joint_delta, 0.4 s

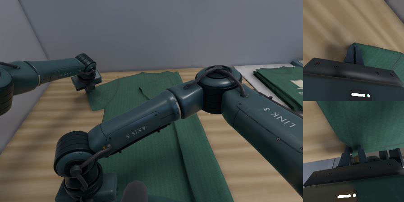R joints 84 -8 -102 104 -85 76 108, 206 112 16, -25 0 -97, 3 -100 -1, 24. L joints 90 13 -121 41 -96 56 70, 711 245 18, 42 27 -87, 53 -84 -1, 4. Torso joints 347. Base. Head -5 42. Camera 111 -8 462, 74 -7 -67, -9 -100 0

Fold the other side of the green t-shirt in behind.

R499503496502498499499492 L494497502492504498493496 B500500500
